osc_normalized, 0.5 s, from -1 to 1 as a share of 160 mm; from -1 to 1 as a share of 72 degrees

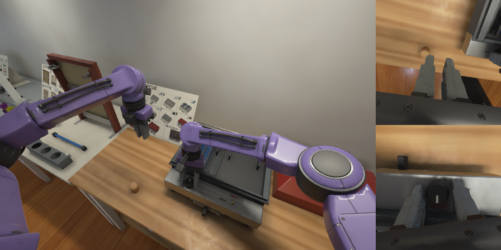R 440 83 882, -28 -1 -96, 1 100 -1, 43. L 505 272 1037, -1 -1 -100, -22 -98 1, 16. Base. Camera 132 19 1444, 74 16 -65, 22 -98 0

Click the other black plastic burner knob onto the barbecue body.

[0.003, -0.021, 0.449, 0.000, 0.000, 0.000, 0.09, -0.016, -0.022, -0.008, -0.003, -0.004, -0.003, 0.66, 0.000, 0.000, 0.000]
